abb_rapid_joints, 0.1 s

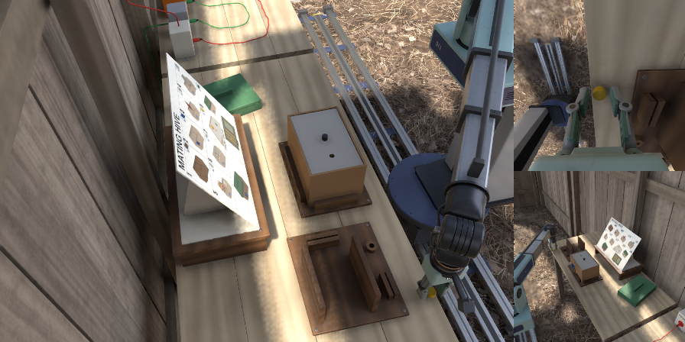R joints -57 86 184 184 0 -86 -34, 505 690 29, 0 0 -100, 100 1 0, 36. Torso joints 638. Camera 919 1073 987, -7 -66 -75, -98 18 -7
MoveAbsJ [-56.6,86.5,184.2,183.9,0.1,-86.5,-34.1], vmax, fine, tool0;
g_MoveTo 35.7;
Set_torso [637.8];

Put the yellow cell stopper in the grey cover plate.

MoveAbsJ [-56.6,86.4,184.1,183.9,0.1,-86.5,-33.8], vmax, fine, tool0;
g_MoveTo 13.9;
